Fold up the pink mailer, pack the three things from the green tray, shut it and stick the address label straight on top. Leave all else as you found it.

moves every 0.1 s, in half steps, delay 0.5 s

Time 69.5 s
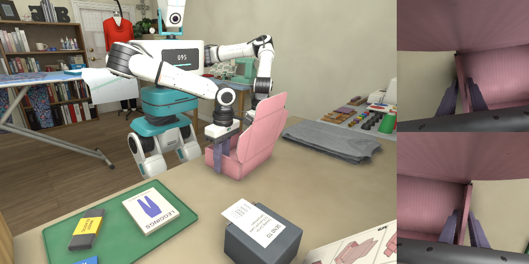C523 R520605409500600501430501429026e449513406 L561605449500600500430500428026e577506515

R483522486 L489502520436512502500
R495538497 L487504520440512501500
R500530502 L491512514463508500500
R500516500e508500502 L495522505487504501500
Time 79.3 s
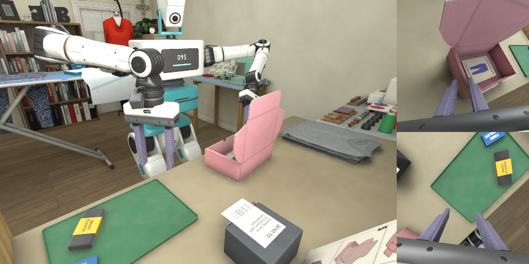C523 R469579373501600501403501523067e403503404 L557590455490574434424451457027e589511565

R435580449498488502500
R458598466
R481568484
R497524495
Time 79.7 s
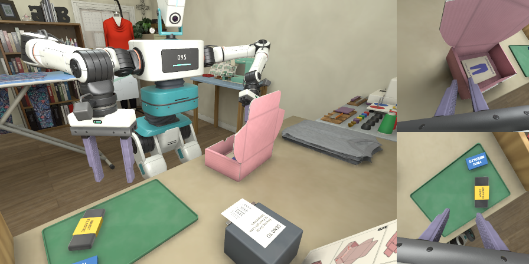C523 R447580356501600501400501504067e392506407 L557590455490574434424451457028e589512565

hold
hold
R498514498500492500500
R497528497500484500500
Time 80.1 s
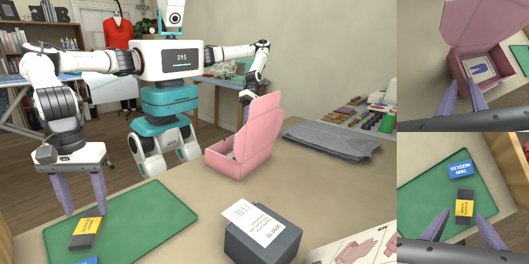C523 R433597347500600501400500496067e391513406 L557590455490574434424451457027e589512565

R498536498
R502536498500496500472
R502526498
R500512500
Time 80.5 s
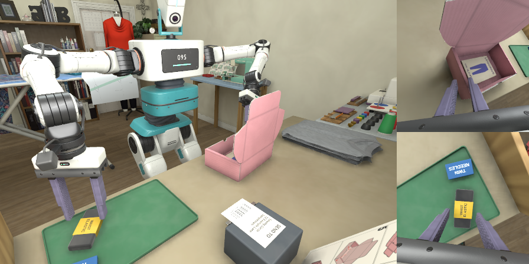C523 R433598347500600500400500495067e391514406 L557590455490574434424451457027e589512565

R500504500
hold
hold
hold
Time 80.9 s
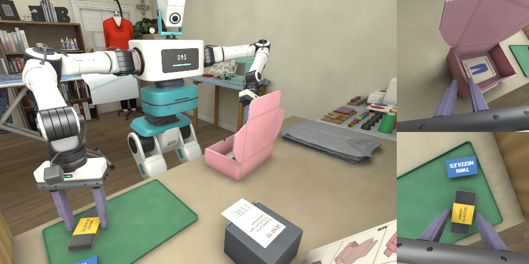C523 R433605347500600500401500488067e392516406 L557590455490574434424451457028e589512565

hold
R505448503e493478505
R514396509e486464509
R535386526500496500500e490464508
R558410543502490502500e501466506
R579444558502484502500
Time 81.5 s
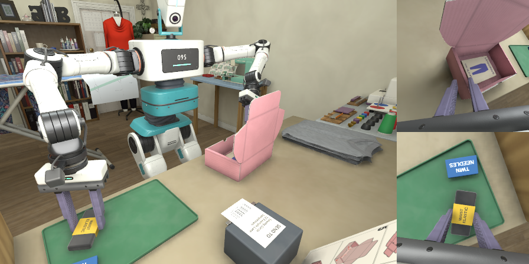C523 R433606346500600500401500488051e392517405 L557590455490574434424451457028e589512565

R595472570502480500500
R600486575502480500500
R602490578502480498500
R602492578500480498500e550478488
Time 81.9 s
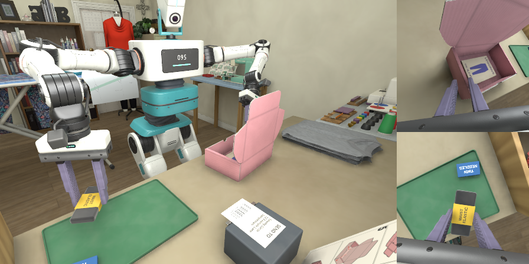C523 R438587351500600499401500486051e389511407 L557590455490574434424451457027e589512565

R600494575500480500500e560476489
R602492576500478498500e566478490
R602492576502478498500
R602494576502480498500
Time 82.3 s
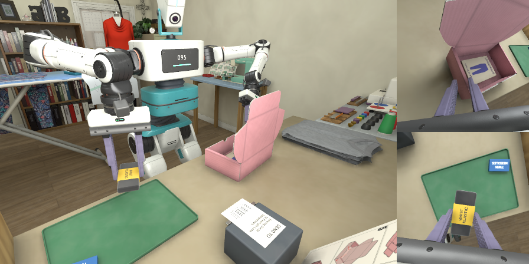C523 R459580366499600500404499472051e395506406 L557590455490574434424451457027e589512565

R602498576500480500500
R603498574500480498500e591484506
R601500573500482498500
R601502573500484498500
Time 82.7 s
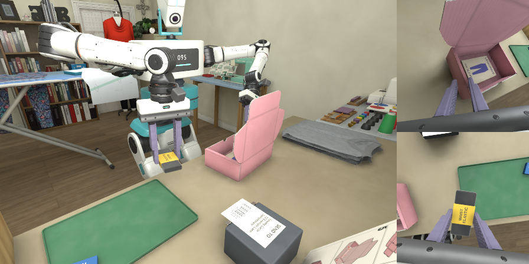C523 R481578383500600499410499457051e407502403 L557590455490574434424451457027e589512565

R602506576500484498500
R603508574500484498500
R601510573500484500500e602506541
R597518570500486500500e598514546
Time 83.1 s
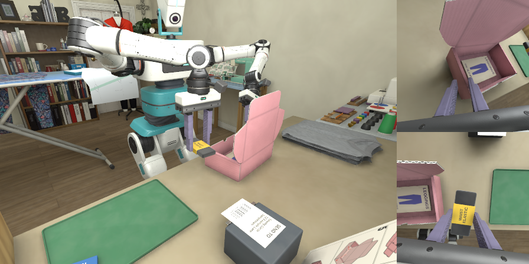C523 R503578400499600500417499444051e427498403 L557590455490574434424451457027e589512565

R592534567500488498500e590524548
R577556558500492498500
R560574544
R532584523
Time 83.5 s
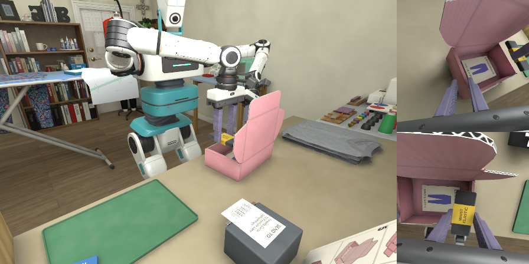C523 R525579417499600500425500434051e449499408 L557590455490574434424451457027e589512565

R509582504
R501558496
R499530496500500498512
R498512498
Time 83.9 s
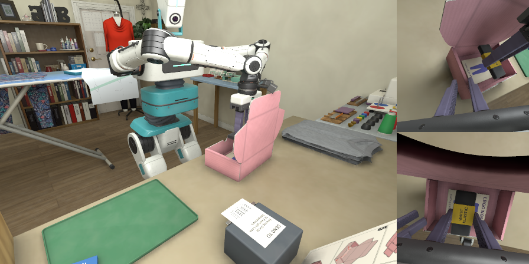C523 R542586430499600500430500429051e470504420 L557590455490574434424451457028e589512565

hold
hold
hold
hold
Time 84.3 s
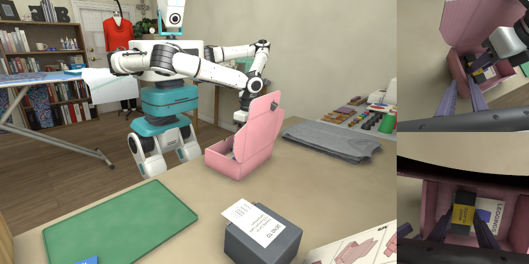C523 R546603434500600500430500428051e475514422 L557590455490574434424451457027e589512565

R502444498
R497392495500502500493
R476392480498510500500
R451420461500518500500e445444470
R430454437500526498500e420458454
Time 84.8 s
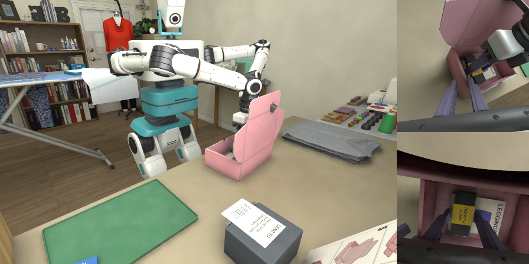C523 R546603434500600501430500428063e475515422 L557590455490574434424451457027e589512565

R410484423500532498500e401472448
R402500417501534496500
R402500415500536498500
R404498413500536498500
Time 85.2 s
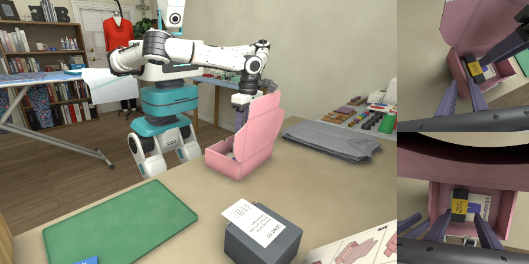C523 R543584431501600500427500432056e471505420 L557590455490574434424451457028e589512565

R406500414500538498500
R410500408497544497500e409500486
R412500405494550499500e419496495
R417498402494554499500e431500499
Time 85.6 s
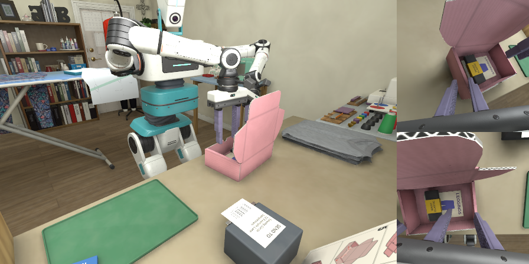C523 R523580414504600499412503452056e450498409 L557590455490574434424451457027e589512565

R419500400494556499500e438506501
R420500398494556499500e446506503
R419500400494556499500
R419500400492554498500
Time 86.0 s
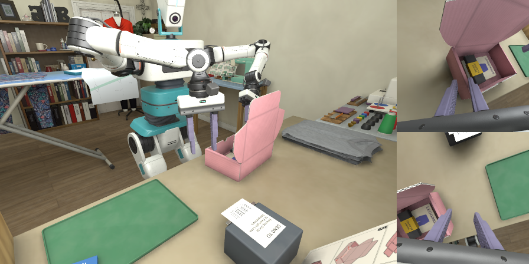C523 R502580394506600496402506482056e427498403 L557590455490574434424451457027e589511565

R419500400492554498500
R419500400492556498500
R420500398492556498500
R420500398492554498500
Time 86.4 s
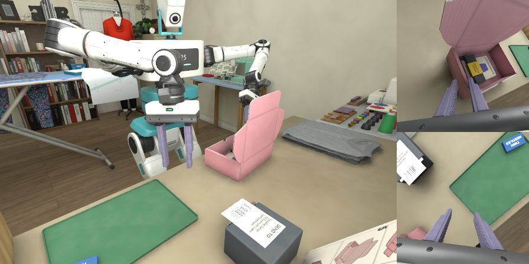C523 R484579372505599490403507524056e413499403 L557590455490574434424451457027e589512565

R421502401495554497500
R423514403493552496500
R430536409492546498500
R444572428496528501500
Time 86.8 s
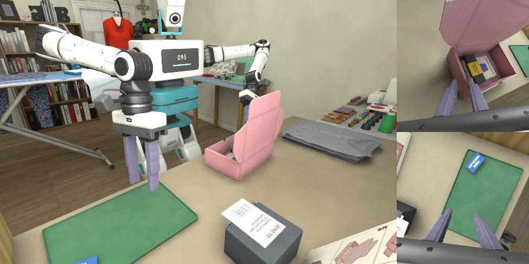C523 R466579350501599483422511562056e405502404 L557590455490574434424451457027e589512565

R463594453
R483568476
R498524491
hold
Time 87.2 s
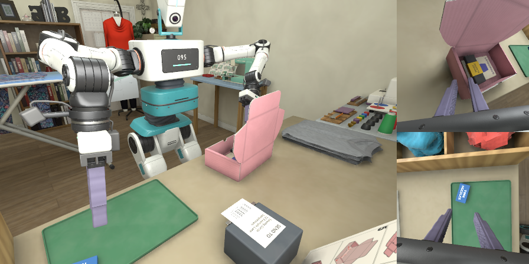C523 R448581328496598480453516587056e407506403 L557590455490574434424451457027e589512565

R502500500498500500500
R502502498
hold
hold
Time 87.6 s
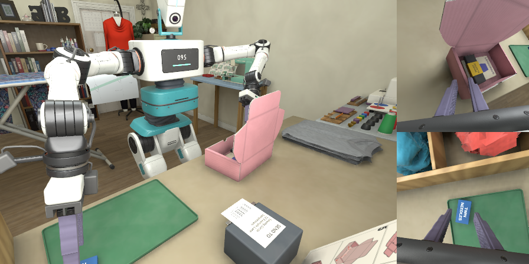C523 R441596320494598480461516591056e414516400 L557590455490574434424451457027e589511565

R502514500
R500530500500502500497
R500538500
R500536500
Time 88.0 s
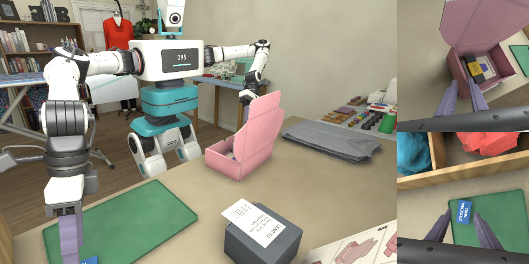C523 R441596319494598479461517590056e413516400 L557590455490574434424451457027e589512565

R500526500
R500514500500500500475
R502506500
hold
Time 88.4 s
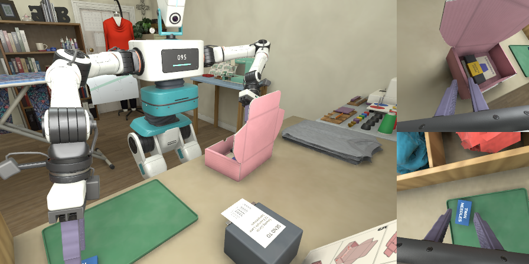C523 R441600319494598479462517591056e414518400 L557590455490574434424451457027e589512565

R500506498
hold
hold
R499506516
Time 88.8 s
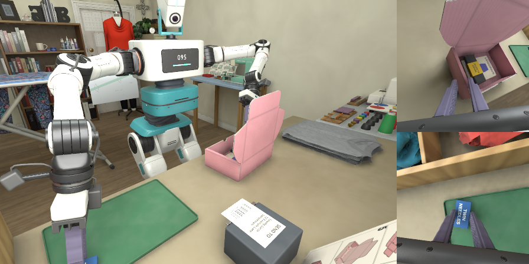C523 R441604319494598479462518591030e415520400 L557590455490574434424451457028e589511565

R495506532
R492506547
R493504552
R496500536
R497492512504500501528
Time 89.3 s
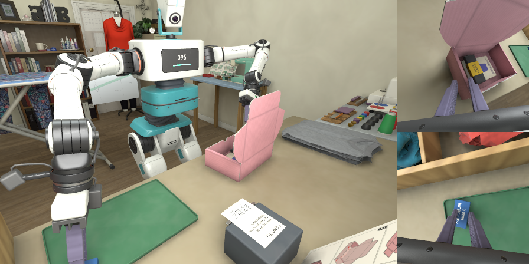C523 R441604320494597478462518591028e415520400 L557590455490574434424451457028e589512565

R500484498511502505500
R501478496519504508500
R503478497523504509500
R503480497521504509500
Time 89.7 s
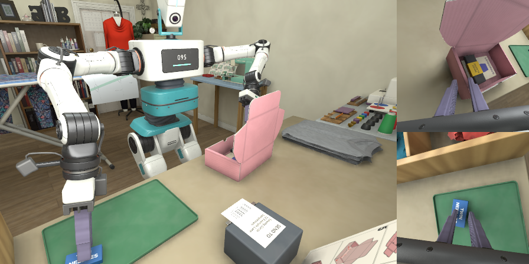C523 R440604328494597478462519591028e403516402 L557590455490574434424451457027e589512565

R504490499511502505500
R502498500503500503500
hold
hold
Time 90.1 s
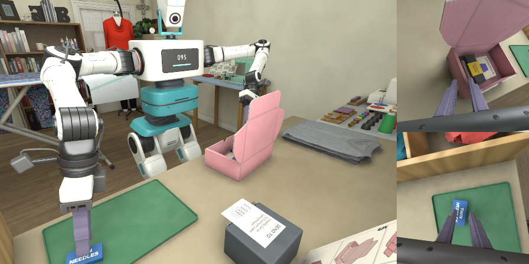C523 R440600329490599487463508593042e408516401 L557590455490574434424451457028e589512565

hold
hold
hold
hold
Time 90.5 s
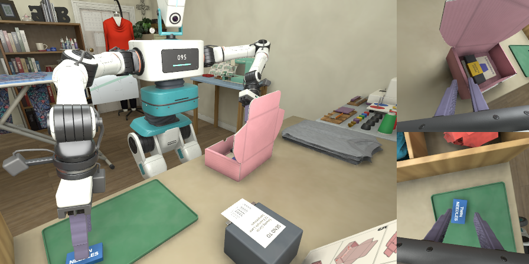C523 R440598329487599495464500593056e419518400 L557590455490574434424451457027e589511565

R498500498
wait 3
R504510493493496505500
R503520486488494510500
R502530490492498508500
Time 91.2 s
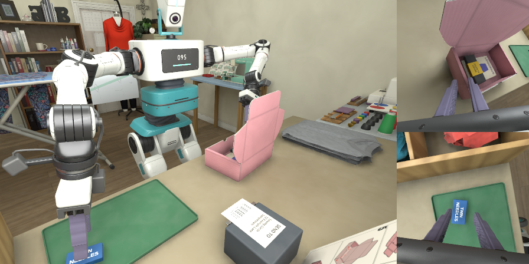C523 R440598329487599495464500593056e419518400 L557590455490574434424451457027e589511565

R501536496497500503472
R500526498
R502510498
R502502500
R502502500
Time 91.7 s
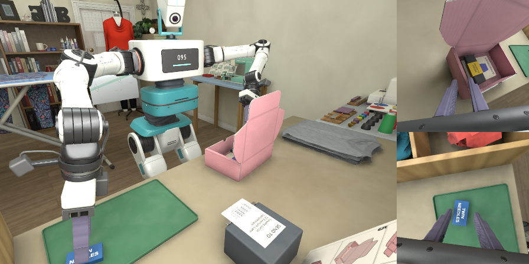C523 R440600328484598490462503592056e418518400 L557590455490574434424451457027e589511565

hold
hold
hold
hold
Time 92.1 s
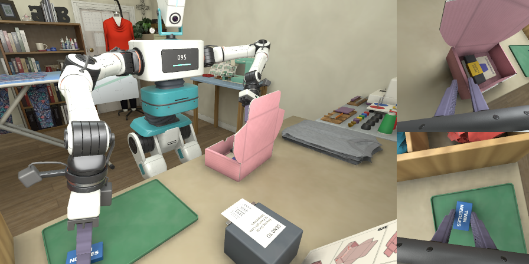C523 R440605327482598489462503592039e420521400 L557590455490574434424451457027e589511565

R505448503
R512396511
R528386533500498500500
R547412557502494500500e473436510
R565446578502492502500
R576476592503490503500
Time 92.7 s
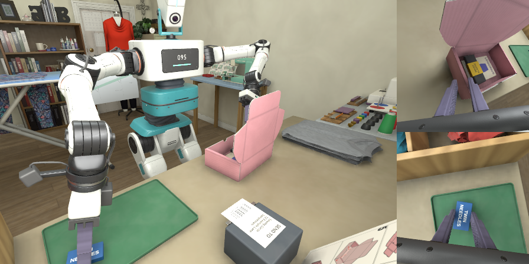C523 R440605327482598489462503592039e420521400 L557590455490574434424451457027e589512565

R581492598504490501500
R583494598502490498500
R583494598502490500500
R583496598504488501500e536480502
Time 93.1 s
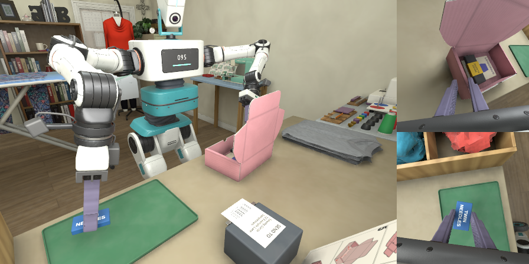C523 R446584334483598488459504591039e413507401 L557590455490574434424451457027e589512565

R585496598504488501500e544478504
R583496598502490500500e551484503
R583496598502490500500e558482507
R586498595504488501500
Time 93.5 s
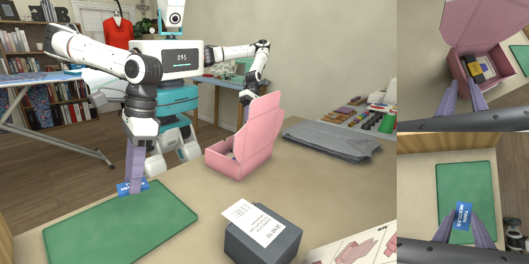C523 R463580355483598487452504588039e412501403 L557590455490574434424451457027e589512565

R591498590502488498500
R596502585502486498500
R602506578502486500500
R605512570502486500500e603506533
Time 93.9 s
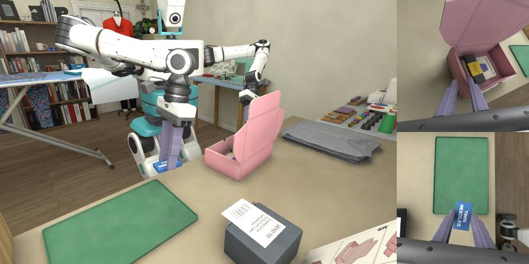C523 R481578377483598486445502583039e421497404 L557590455490574434424451457027e589511565

R602522565502486500500e598514538
R595536560500486498500e592526539
R581558552500492498500
R562576544
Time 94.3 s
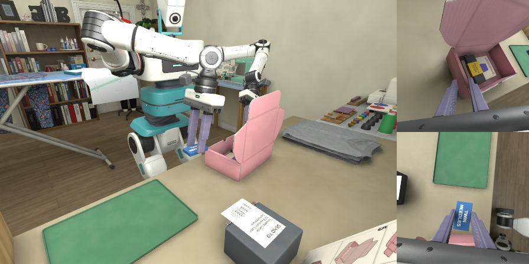C523 R501578397484598486437501578039e438495406 L557590455490574434424451457027e589511565

R534584524
R511580505
R501556496
R498528498500498500513
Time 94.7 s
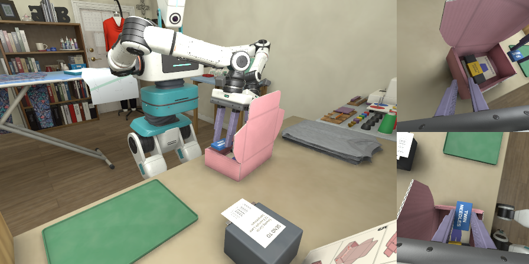C523 R523582412485598485429499571039e461498415 L557590455490574434424451457027e589512565

R500510498
R500504498500500500500
hold
hold
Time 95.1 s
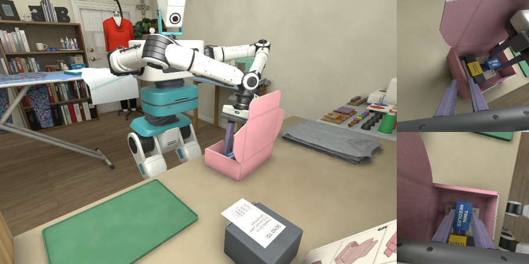C523 R531599419485598485429500570039e471509419 L557590455490574434424451457027e589512565

hold
hold
hold
R500444500
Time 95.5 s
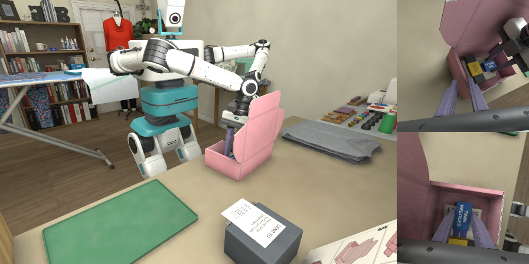C523 R531603419486598485428500570049e471511419 L557590455490574434424451457027e589512565

R500388500500498500460
R504370501500484498460
R506380499503468497460e469436499
R512390501504448493460e466442497
R514398501506432491475e461452493
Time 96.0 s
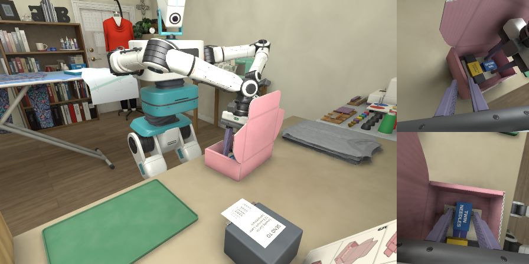C523 R531602418485598485429500570052e471511419 L557590455490574434424451457027e589512565

R514400501506424491500e461464491
R516400501504424491500
R518402500504424491500
R519408496504424491500
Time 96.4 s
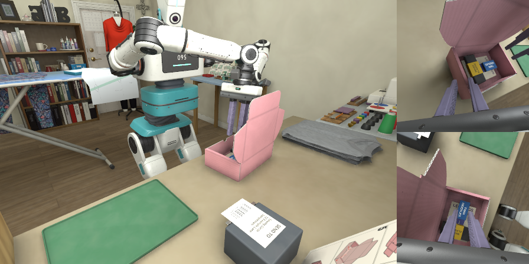C523 R532577419490598484420501560025e466497419 L557590455490574434424451457027e589511565

R530424484504426491500
R541444470504426491500
R550468458506432491500
R554486448504438493500
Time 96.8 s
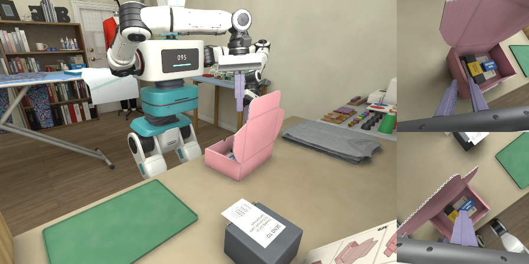C523 R536552419508599487400508503000e457489417 L557590455490574434424451457027e589512565

R546498457501452494500
R525502479501476496500
R508502493498494498500
hold
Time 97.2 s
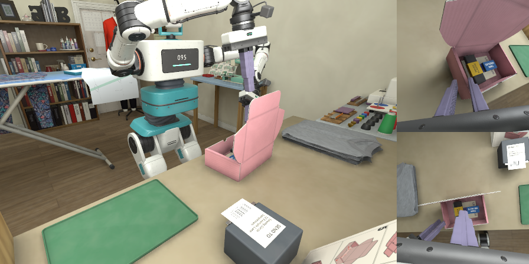C523 R543536414520598499415517449000e456488416 L557590455490574434424451457027e589512565

hold
R502512498
R502522500
R497524503
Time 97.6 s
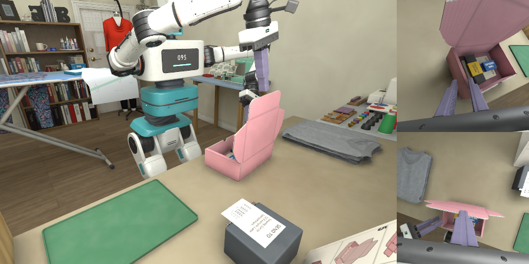C523 R550535408523597508433521429000e466492421 L557590455490574434424451457028e589512565

R492518508
R487514513498500500500
R484520515497500497500
R482528518497500497500
